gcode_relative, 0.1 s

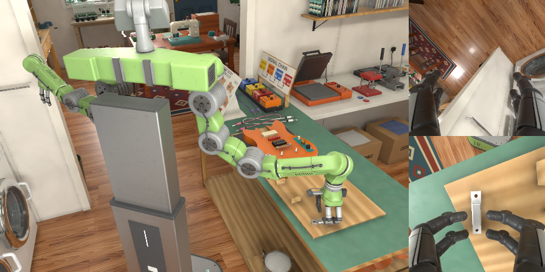R 68 -666 48, 0 0 -100, 94 34 0, 29, tips 18 -22 130, 18 23 130, -18 23 130, -18 -22 131. L 331 791 305, 49 23 -84, -87 19 -45, 126, tips 18 74 147, 18 -74 147, -18 -74 147, -18 74 147. Base. Camera -885 -552 966, 79 31 -52, 33 -94 -5

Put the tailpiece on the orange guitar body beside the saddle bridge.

T1 G91 G1 X-0.4 Y0.4 Z-8.5 A0.0 B0.0 C0.0 S29.5
